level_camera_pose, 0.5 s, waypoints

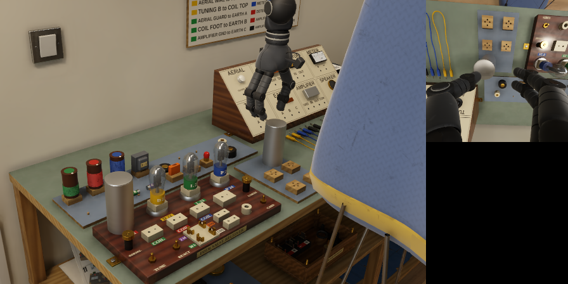R 173 481 1191, 0 100 -1, -74 -1 -68, 65, tips 0 -45 177, 15 43 178, -15 43 178. Base. Camera 670, 2 44 90, 100 -4 0
R543620548500600499426499432065t500500500i500500500m500500500 B500500500

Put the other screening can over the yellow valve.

R550624554500600500426500432065
